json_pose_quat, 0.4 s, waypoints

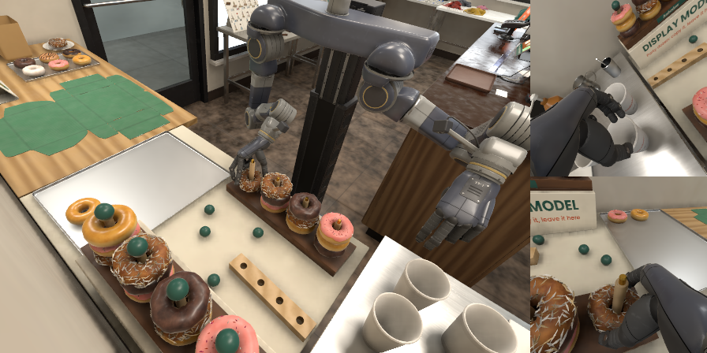R 362 3 62, 31 39 -87, 78 -62 -1, 76, tips 15 1 125, 23 94 127, 6 91 125, -10 42 57, -22 41 52. L 375 485 258, 0 0 -100, -100 0 0, 39, tips 15 -20 125, 24 -74 125, 6 -74 125, -10 -40 66, -21 -39 59. Base. Camera 868 415 689, -60 -42 -68, -64 76 9
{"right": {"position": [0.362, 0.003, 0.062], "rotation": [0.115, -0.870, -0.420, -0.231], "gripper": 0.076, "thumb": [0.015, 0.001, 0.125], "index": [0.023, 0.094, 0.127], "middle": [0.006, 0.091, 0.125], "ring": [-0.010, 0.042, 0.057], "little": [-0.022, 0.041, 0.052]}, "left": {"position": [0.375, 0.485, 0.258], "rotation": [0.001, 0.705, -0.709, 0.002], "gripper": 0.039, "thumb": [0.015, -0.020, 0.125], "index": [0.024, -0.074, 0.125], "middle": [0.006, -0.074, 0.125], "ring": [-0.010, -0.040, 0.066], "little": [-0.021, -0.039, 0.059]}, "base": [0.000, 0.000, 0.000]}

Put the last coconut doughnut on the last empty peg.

{"right": {"position": [0.363, 0.003, 0.050], "gripper": 0.062, "thumb": [0.015, 0.006, 0.125], "index": [0.024, 0.097, 0.126], "middle": [0.006, 0.088, 0.125], "little": [-0.021, 0.041, 0.052]}, "left": {"little": [-0.022, -0.039, 0.059]}}
